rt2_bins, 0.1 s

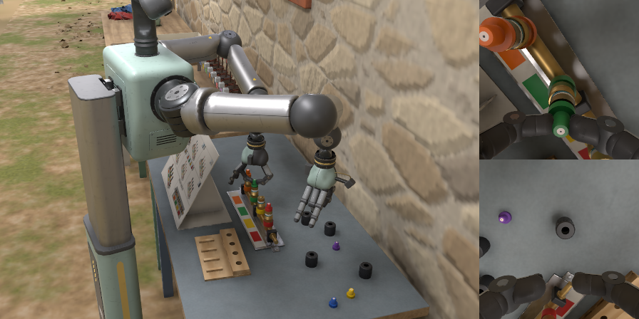R 435 -340 198, -1 0 -100, -88 -47 1, 20, tips 0 -20 129, 23 100 131, 0 18 130, -23 101 131. L 405 13 115, 0 4 -100, 64 -77 -4, 9, tips 0 16 128, 23 -79 145, 0 -11 130, -23 -79 145. Base. Camera -346 -1374 1006, 40 80 -45, 89 -45 0

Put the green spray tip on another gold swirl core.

0 128 128 128 128 128 128 215 128 128 128 128 128 128 128 128 128 128 128 128 128 128 128 128 128 128 255 128 128 128 128 128 128 128 128 128 128 128 128 128 128 128
